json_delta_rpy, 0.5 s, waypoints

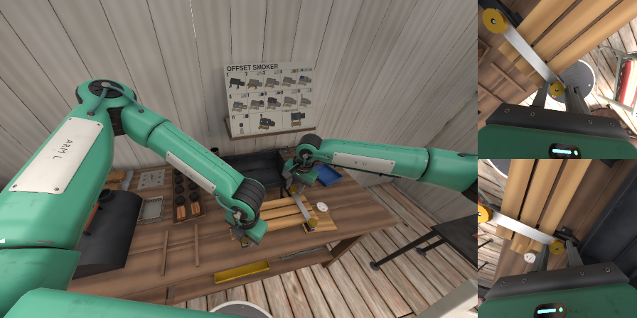R 565 -171 162, 0 1 -100, 56 83 1, 36. L 353 12 162, 0 0 -100, -50 -86 0, 36. Base. Head 6 41. Camera 140 8 677, 75 8 -66, 10 -99 0

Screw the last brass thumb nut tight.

{"right": {"position": {"x": -0.2, "y": 0.3, "z": -0.2}, "rotation": {"roll": 0.0, "pitch": 0.1, "yaw": 64.2}}, "left": {"position": {"x": -0.1, "y": -0.3, "z": 0.6}, "rotation": {"roll": 0.2, "pitch": 0.0, "yaw": 63.9}}, "base": {"forward": 0.1, "left": -0.1, "turn_left": 0.0}, "head": {"pan": -0.1, "tilt": 0.0}}
